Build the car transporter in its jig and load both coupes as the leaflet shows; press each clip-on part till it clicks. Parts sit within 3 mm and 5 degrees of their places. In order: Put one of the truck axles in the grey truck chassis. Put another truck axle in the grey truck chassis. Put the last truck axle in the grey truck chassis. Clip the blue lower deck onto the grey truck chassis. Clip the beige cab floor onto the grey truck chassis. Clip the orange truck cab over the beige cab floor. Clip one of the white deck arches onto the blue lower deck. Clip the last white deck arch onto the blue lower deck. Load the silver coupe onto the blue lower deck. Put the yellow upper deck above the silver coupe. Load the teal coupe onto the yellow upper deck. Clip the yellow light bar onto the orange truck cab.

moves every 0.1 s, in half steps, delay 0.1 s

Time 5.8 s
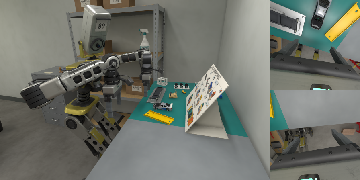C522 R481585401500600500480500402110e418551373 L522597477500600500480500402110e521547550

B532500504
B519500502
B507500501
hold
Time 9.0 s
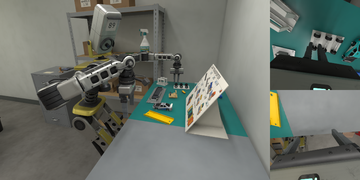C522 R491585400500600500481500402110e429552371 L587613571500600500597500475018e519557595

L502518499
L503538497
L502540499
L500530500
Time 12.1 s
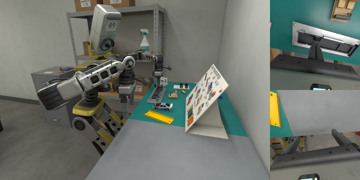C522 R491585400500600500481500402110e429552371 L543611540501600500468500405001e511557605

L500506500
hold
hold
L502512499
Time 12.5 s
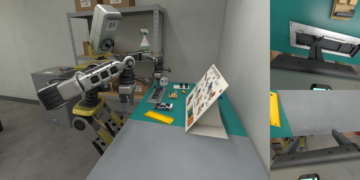C522 R491585400500600500481500402110e429552371 L543613540500600500468500405001e511557605

L502524499499500498500e498500501
L502524499
L500516500
L500514500
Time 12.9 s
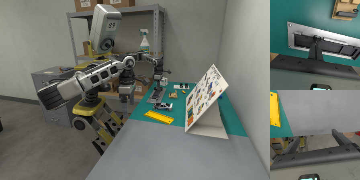C522 R491585400500600500481500402110e429552371 L543617540500600499468500405001e511558605

L500510500
L500506500
hold
hold
L500502500500500500512
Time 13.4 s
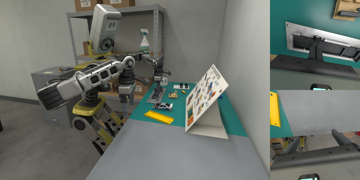C522 R491585400500600500481500402110e429552371 L543619540501600499468500405001e511558605

hold
hold
hold
L501492502500498500500
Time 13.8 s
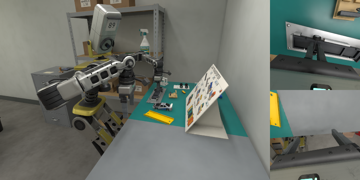C522 R491585400500600500481500402110e429552371 L543619540501600499468500405013e511558605

L504474502500494500500
L519462510500480500500
L540462521500458500500
L562474532500442500500
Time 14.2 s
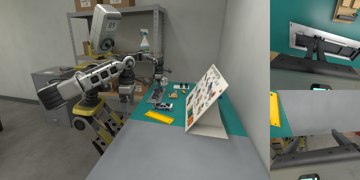C522 R491585400500600500481500402110e429552371 L546613542501600500479500402013e511556605

L580486541500432500500
L589492546500426500500
L590494548500424500500
L590496548500424500505
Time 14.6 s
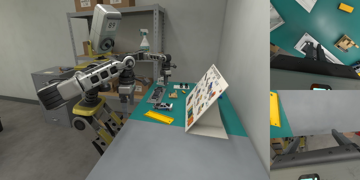C522 R491585400500600500481500402110e429551371 L564609551500600500532500405013e514556602

L590496548500424500500
L590496548502424499500
L589496546502426499500
L583498541502432499500
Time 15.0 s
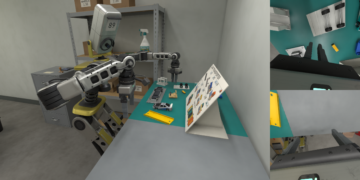C522 R491585400500600500481500402110e429552371 L584608562500600500579500439018e521556592

L570506536502442499500
L547518523500458497500
L523528512500478497500
L508524504
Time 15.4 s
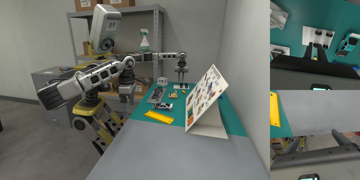C522 R491585400500600500481500402110e429552371 L597611568500600499596500474018e526557581

L503512500
hold
hold
L502518499
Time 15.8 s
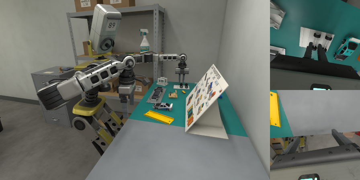C522 R491585400500600500481500402110e429552371 L597613569500600500597499475018e526558581

L503536497
L503540497
L500530500
L500516500
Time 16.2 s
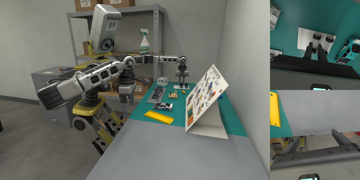C522 R491585400500600500481500402110e429552371 L598620568500600500597500475018e526561580

hold
hold
hold
L500500500501500502482
hold
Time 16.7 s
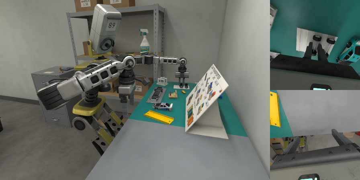C522 R491585400500600500481500402110e429551371 L598621568500600500597500475018e526562579

hold
hold
hold
hold
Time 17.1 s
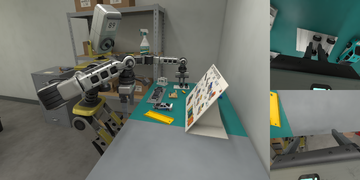C522 R491585400500600500481500402110e429551371 L598621568500600500597500475012e527562579

hold
hold
L497490500500502500500
L496472498500506500500
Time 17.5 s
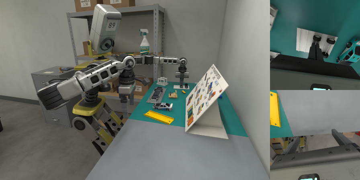C522 R491585400500600500481500402110e429552371 L597620568500600500597500474001e526561580

L482464494499520498500
Re500500500 L458470483499540498500e474478560
L434478476500558500500
L421480469501570502500
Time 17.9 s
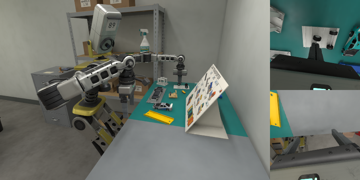C522 R491585400500600500481500402110e429551371 L589614565501600500585499448001e521557591

L415482466500574503500
L413480466498576501500
L413482466498578501500
L414482467500578503500
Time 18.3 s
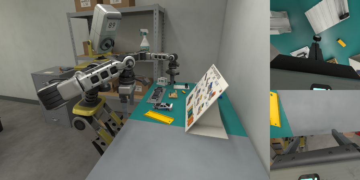C522 R491585400500600500481500402110e429551371 L570610557501600500543500410001e513556602

L414482467501576502500
L414482467500576500500
L423492469500570503500e483492517
L439510475500560503500
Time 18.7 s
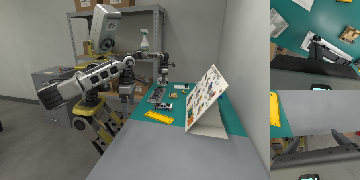C522 R491585400500600500481500402110e429552371 L551607550501600500488500401001e508555608

L460524483500542503500
L481532492498520501500
L495526497500506500500
L497512500
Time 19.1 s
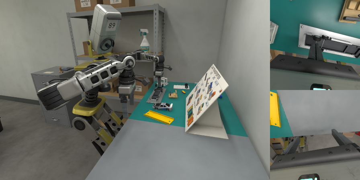C522 R491585400500600500481500402110e429552371 L546612548500600500468500405001e507556609

hold
L500500500
hold
L500508500
L500520500
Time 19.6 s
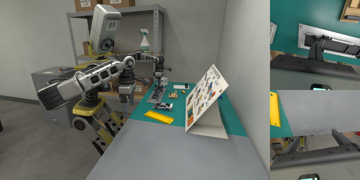C522 R491585400500600500481500402110e429552371 L546613548500600500468500405001e507557609

L500524500
L500520500
L500514500
L500512500
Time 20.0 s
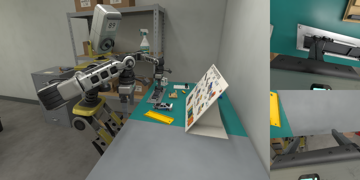C522 R491585400500600500481500402110e429552371 L546617548500600500468500405001e507558609

L500510500
hold
hold
L500500500
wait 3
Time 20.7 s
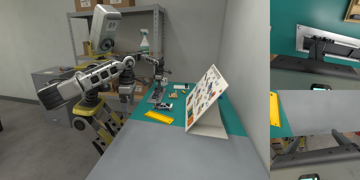C522 R491585400500600500481500402110e429552371 L546619548500600500468500405001e507559608

L500500500500500500512
hold
hold
hold
L500494500
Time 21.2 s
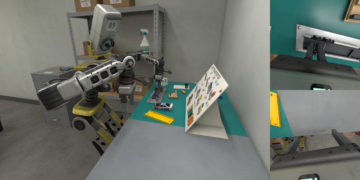C522 R491585400500600500481500402110e429552371 L546619548500600500468500405013e507559608

L500476503500498500500
L506458511500488500500
L517448527500468500500
L530452550500448500500
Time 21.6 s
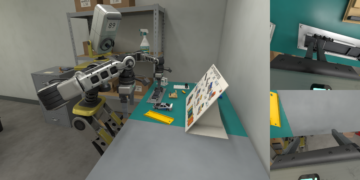C522 R491585400500600500481500402110e429552371 L547612550500600500475500403013e506556610

L543470571500434500500
L551484585500426500500
L553490591500424500500
L555490592500424500505
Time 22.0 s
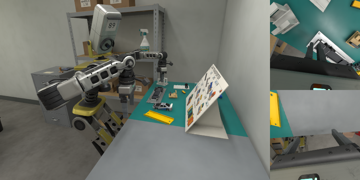C522 R491585400500600500481500402110e429552371 L556606566500600500527500404013e501556613

L555490592502424499500
L556492591502426499500e505494496
L555492589502426499500e511490491
L555492589502426499500
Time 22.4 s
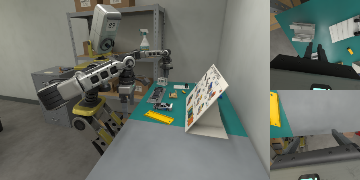C522 R491585400500600500481500402110e429552371 L569604587500600500575500434018e502555613

L555490589502426499500
L551494585502430499500
L544502570502440499500
L533514550502454499500
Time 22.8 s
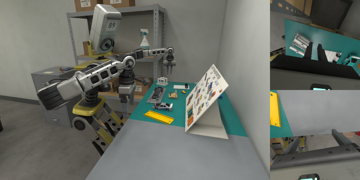C522 R491585400500600500481500402110e429552371 L580602606500600500599500484018e509554607

L520524528502472499500
L509524511502488499500
L503514503
hold
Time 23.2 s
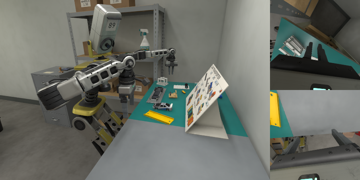C522 R491585400500600500481500402110e429552371 L583607611500600500600500503018e511555604

hold
L502500499500500500500
hold
hold
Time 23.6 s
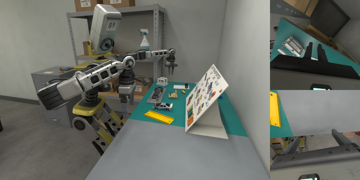C522 R491585400500600500481500402110e429552371 L583607611500600500600500502018e512555604

B500500497
B500500486
B500500469
R499500498 L502498496 B500500452
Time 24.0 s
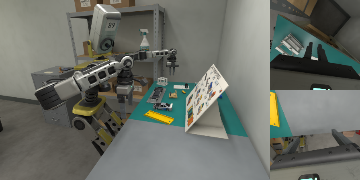C522 R486585398500600500477500403110e423552371 L588607604500600500600500498018e516555600

B500500442
R499500498 B500500439
L500500500 B500500443
B500500453
